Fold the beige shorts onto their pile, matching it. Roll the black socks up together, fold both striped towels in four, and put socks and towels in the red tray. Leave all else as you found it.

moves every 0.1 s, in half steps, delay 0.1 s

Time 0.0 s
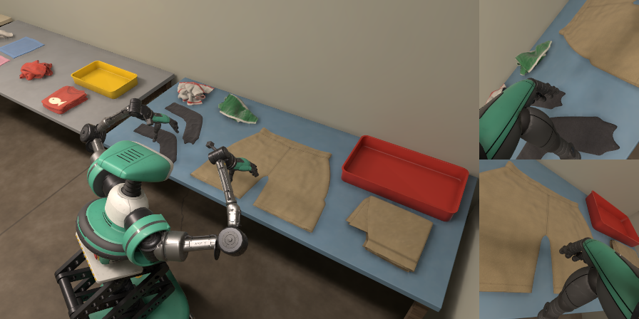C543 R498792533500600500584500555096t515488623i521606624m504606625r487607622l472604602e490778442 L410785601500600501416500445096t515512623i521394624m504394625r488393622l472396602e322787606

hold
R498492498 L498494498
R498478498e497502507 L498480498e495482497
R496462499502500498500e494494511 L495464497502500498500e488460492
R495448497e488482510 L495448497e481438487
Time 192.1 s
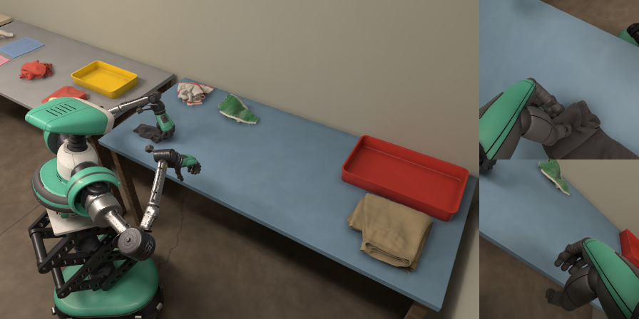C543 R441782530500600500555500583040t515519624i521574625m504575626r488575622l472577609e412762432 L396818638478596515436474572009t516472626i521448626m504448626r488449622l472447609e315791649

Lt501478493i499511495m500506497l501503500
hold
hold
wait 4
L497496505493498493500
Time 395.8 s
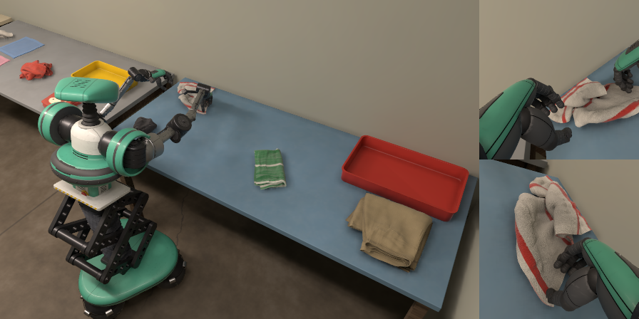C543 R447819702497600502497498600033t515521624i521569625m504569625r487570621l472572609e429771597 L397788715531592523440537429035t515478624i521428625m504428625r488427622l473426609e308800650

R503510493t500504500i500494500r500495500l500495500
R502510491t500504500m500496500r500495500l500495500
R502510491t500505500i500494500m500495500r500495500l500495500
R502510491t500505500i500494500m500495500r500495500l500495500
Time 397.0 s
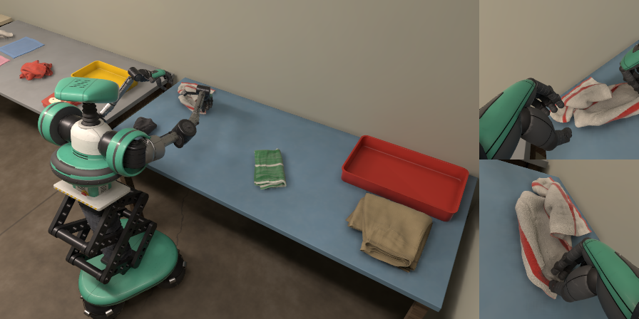C543 R447819699497600502497498600006t515534625i521555627m504554626r487551622l472551610e434776592 L397788715531592523440537429035t515478624i521428625m504428625r488427622l473426609e308800650

R503512495498500500500t500503499
Rt501510497i499492497m500497498
Rt503526490i498483494m501493496
Rt505540480i497475490m501489494
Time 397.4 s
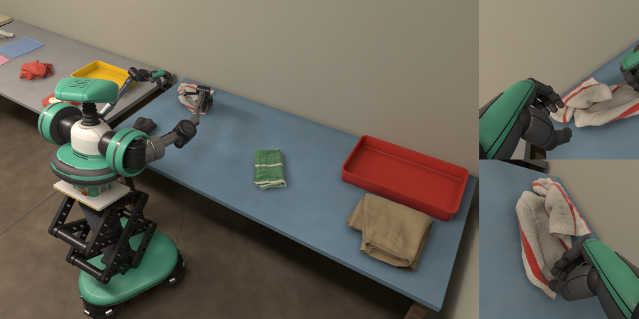C543 R447819699497600502496498600004t515535625i522555626m504552626r487547622l472549609e434776592 L397788715531592523440537429035t515478624i521428625m504428625r488427622l473426609e308800650

Rt507545474i497473487m501487493
hold
Rm501486493
hold
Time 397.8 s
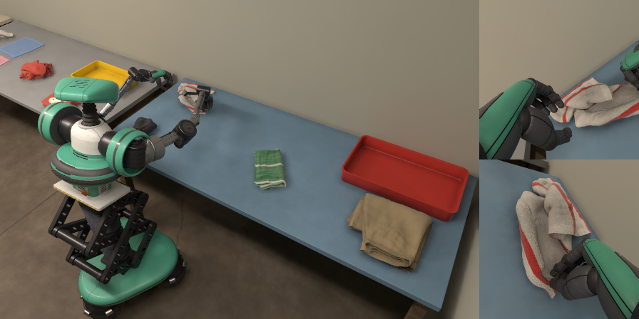C543 R447819699497600502496498600000t515537625i522552626m503553626r487547622l472549609e434776592 L397788715531592523440537429035t515478624i521428625m504428625r488427622l473426609e308800650

R503498495500502500500t506544474
R503478493504504501500i497474486
R503460493508506500500t506544474e530500476
R505448493509508502500t506544474i496471485m503488494
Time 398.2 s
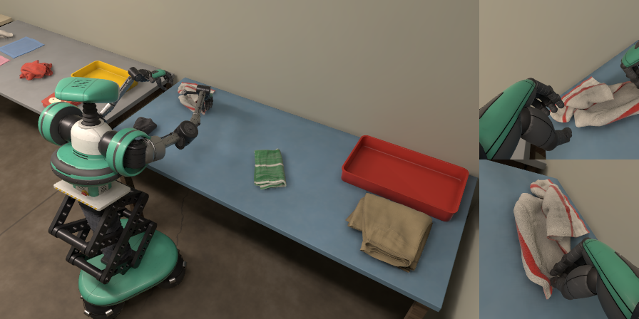C543 R447816698496600504498496600000t515540624i521553626m502550625r487547622l472549609e436776591 L397788716531592523440537429035t515478624i521428625m504428625r488427622l473426609e308800650

R504444491509508502500
R503444493509506502500m503487493
R505446493508508500500
R507446493510510500500 L500500500
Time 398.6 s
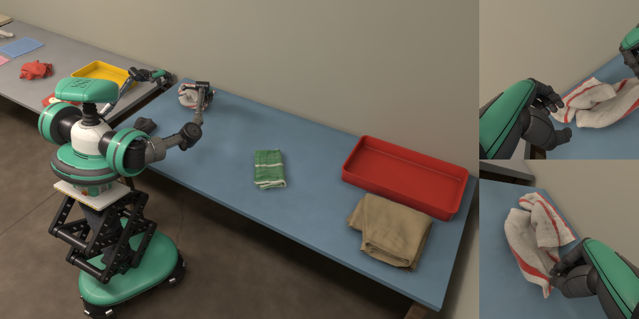C543 R448805697495599510503490599000t516540624i522554627m502550625r487547622l472549609e441775586 L397788716531592523440537429035t515478624i521428625m504428625r488427622l473426609e308800650

R507446493512512500500m503487493
R509446492512512500500
R509446492512512500500t506543474
R510448490512512500500m501486492
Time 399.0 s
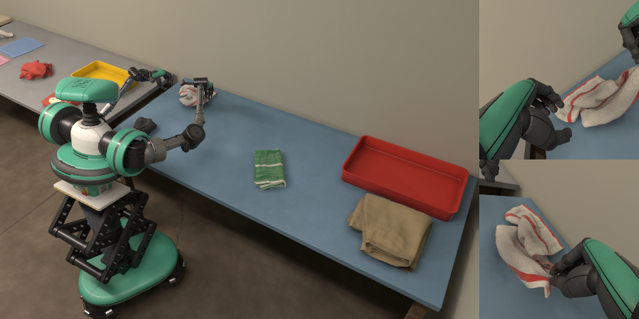C543 R450795696497598518511482598000t516541624i523554627m504550626r487547622l472549609e445775583 L397788716531592523440537429035t515478624i521428625m504428625r488427622l473426609e308800650

R510448490512512500500
R512448490512512500500
R509460492510508500500
R505480495
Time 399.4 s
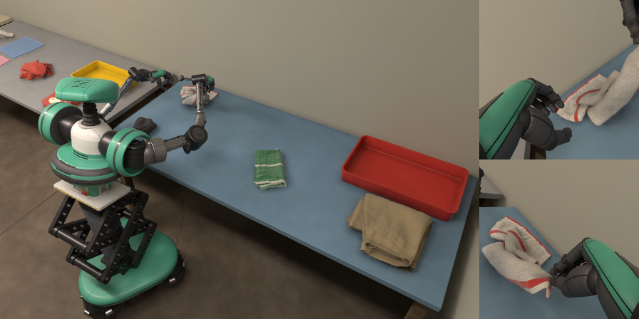C543 R452784694499596527519474595000t516541624i523554627m505550626r487547622l472549609e448774579 L397788716531592523440537429035t515478624i521428625m504428625r488427622l473426609e308800650

hold
R500500500
hold
hold
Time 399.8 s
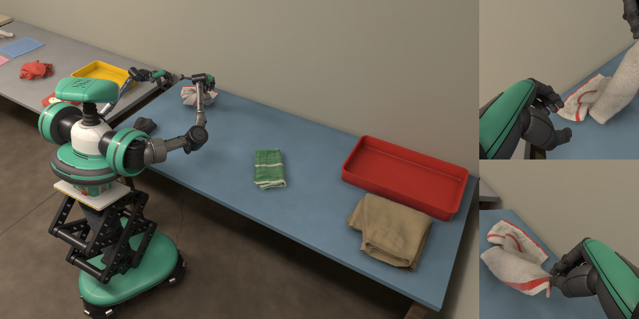C543 R452783694499596528520473594000t516541624i523554627m505550626r487547622l472549609e448774578 L397788716531592523440537429035t515478624i521428625m504428625r488427622l473426609e308800650

hold
hold
hold
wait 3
L526518499494500503500l500499500
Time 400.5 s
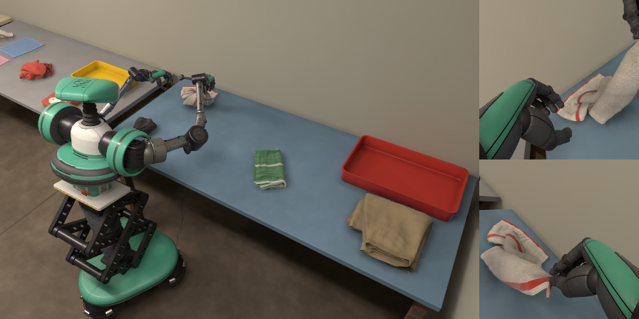C543 R452783694499596528520473594000t516541624i523554627m505550626r487547622l472549609e448774578 L397788716531592523440537429035t515478624i521428625m504428625r488427622l473426609e308800650

L553536500489500506500
L567546498485500507500
L563544498485498507500e543474504
L555544498485498507500e529466513
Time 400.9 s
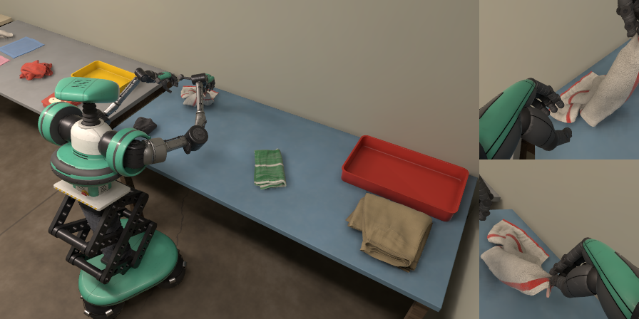C543 R452783694499596528520473594000t516541624i523554627m505550626r487547622l472549609e448774578 L406793715528595517439531427035t515478624i521428625m504428625r488427622l473425609e315798650

L545542500487500507500e520460519
L537544501487500507500e522468510
L531542502487498509500e531476502
L527544501487498509500
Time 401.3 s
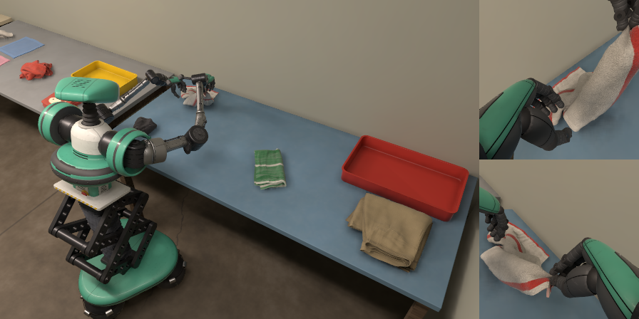C543 R452783694499596528520473594000t516541624i523554627m505550626r487547622l472549609e448774578 L415802715523597507438520424035t515478624i521428625m504428625r488427622l473425609e321791652

L523542502489498508500
L517540503489498508500
L510536500491498508500
L504532499
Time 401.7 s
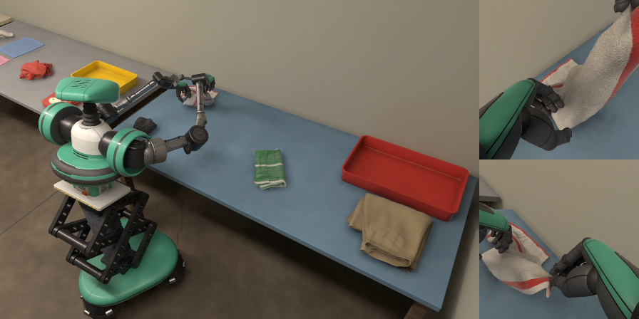C543 R452783694499596528520473594000t516541624i523554627m505550626r487547622l472549609e448774579 L420811715517599499438509422035t515478624i521428625m504428625r488427622l473425609e328787651

L502530500
L498530500
L498524500
L498514500
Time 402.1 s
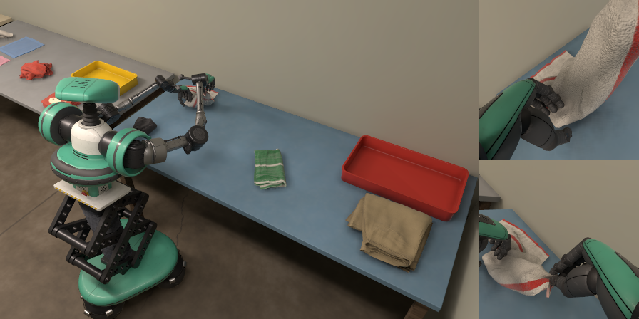C543 R452783694499596528520473594000t516541624i523554627m505550626r487547622l472549609e448774579 L421818715515599497438507422035t515478624i521428625m504428625r488427622l473425609e329788650

hold
Lm500499500
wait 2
Lt500501500
Lt501500500i500501500r500501500l500501500
L500504498t500495500i500505500m500504501r500505500l500505500
L497504496i500505500r500505500
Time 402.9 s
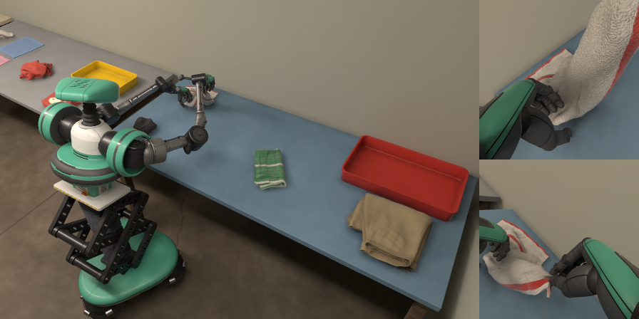C543 R452783694499596528520473594000t516541624i523554627m505550626r487547622l472549609e448774579 L421819715515599497438507422035t515478624i521428625m504428625r488428622l473425609e329788650

L497504494t500495500i500506500m500505500r500506500l500505500
L495504495t500495500i500506500m500506500r500506500l500505500
L495504495t500496500i500506500m500506500r500506500l500505500
L495504495t500496500i500506500m500505500r500506500l500505500
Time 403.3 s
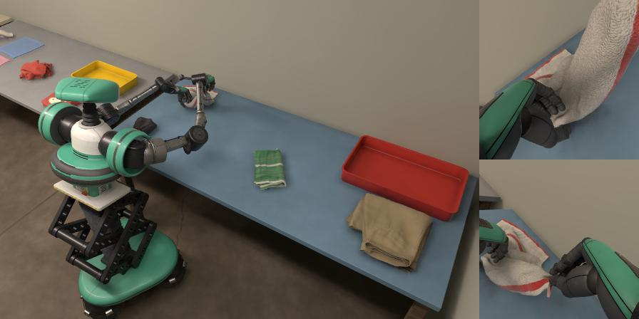C543 R452783694499596528520473594000t516541624i523554627m505550626r487547622l472549609e448774579 L420819714515599497438507422023t515472624i521435626m504433625r487434622l473432609e329789650

Lt500496500i500506500m500505500r500506500l500505500
L495504495t500495500i500506500m500505500r500506500l500505500
L495504495t500495500i500507500m500505500r500506499l500505500
L495506495t500495500i500507499m500505500r500506499l500505500
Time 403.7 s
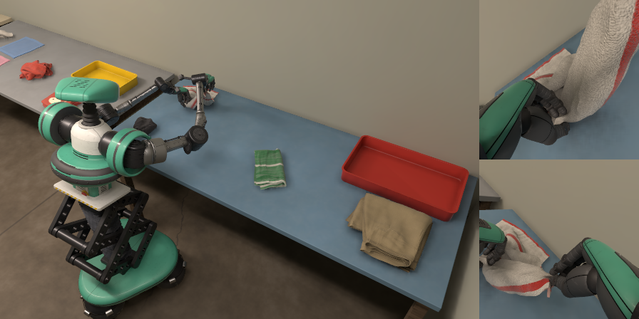C543 R452783694499596528520473594000t516541624i523554627m505550626r487547622l472549609e448774579 L420819714515599497438508422011t515467625i521442626m504440625r487442622l472438609e328790650

L495506495t500494500i500508499m500505500r500506500l500505500
L495506495t500493499i500508498m500505500r500505500l500505500
L495506495t500496499m500505500r500505500l500505500
L495506495t500496499i499503499m500506500r500505500l500505500
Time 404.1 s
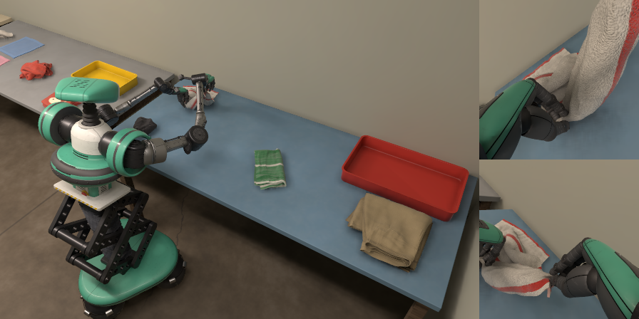C543 R452783694499596528520473594000t516541624i523554627m505550626r487547622l472549609e448774579 L419819713516599498438508422005t515466626i522447626m504445626r487448622l472445609e327791650

Lm500506500l500505500
Lt500492498i499504499m500501499
Lt502474491i499513495m501505497
Lt505459481i497522489m501509494
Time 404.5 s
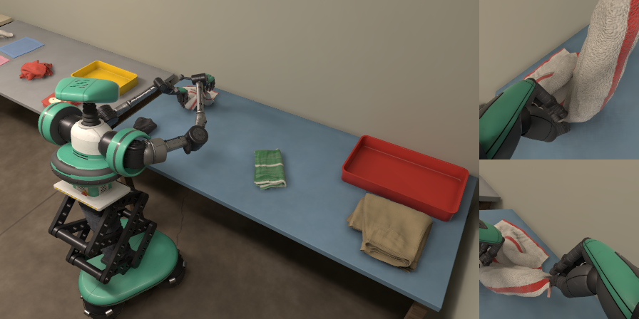C543 R452783694499596528520473594000t516541624i523554627m505550626r487547622l472549609e448774579 L419819712515599497438508422004t515468626i521449626m504449626r487453622l472451609e326791650

Lt506452472i496527485m501512493
hold
Lt506454473
hold
R499500496502502500500 L498502498
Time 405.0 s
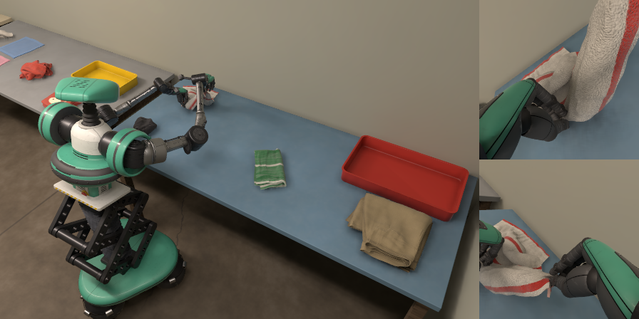C543 R452783694499596528520473594000t516541624i523554627m505550626r487547622l472549609e448774579 L419819712515599497438507422000t516464625i522448626m504450624r487454622l472451609e326791650

R500506480502504500500e516506475 L497486494502498498500
R503512461502508500500 L494468491506498497500
R503516451502508500500 L494454489507498497500
R499516451502508500500 L495452487509498496500
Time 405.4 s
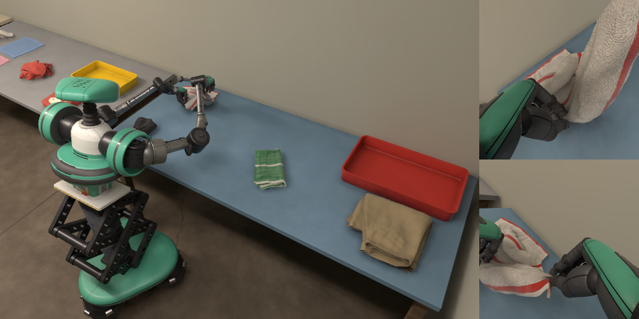C543 R452784690500596529522472593000t516541624i523554627m505550626r487547622l472549609e451775574 L418816712516599499439509421000t516464625i522448626m504450624r487453622l472451609e325792650

R498516458500508500500 L493454487509498496500e480498510
R497514462500508500500 L491456485509498494500e476498511
R497512462502508500500 L489454484511498494500
R495514462502508500500 L488456480511498494500
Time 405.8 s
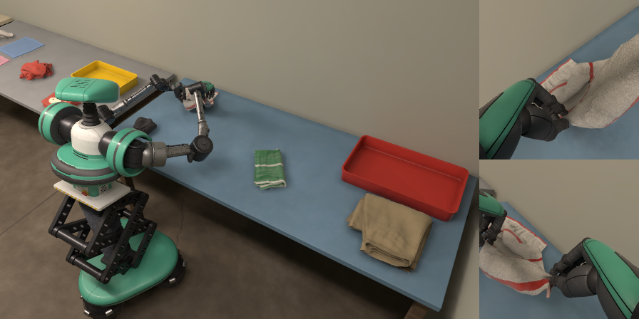C543 R452787682502595530528471592000t516541624i523554627m505550626r487547622l472549609e454779566 L417807710519598506441516421000t516464625i522448626m504450624r487453622l472451609e321792651

R495514464500508500500 L486456480511498494500
R496512466500508500500 L484454481511498494500
R494512469500508500500 L482456481513498495500
R493510473502508500500 L484460481511498496500
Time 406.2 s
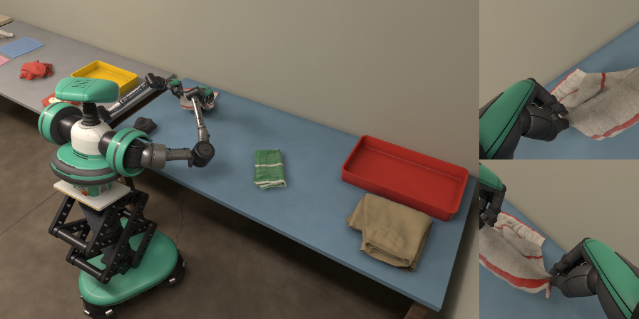C543 R452790674504595531533470590000t516541624i523554627m505550626r487547622l472549609e456781559 L414798706523596514443525422000t516463625i522448626m504450624r487453622l472451609e317794652

R495506483 L491476485507500497500
L495490495
hold
L500500500
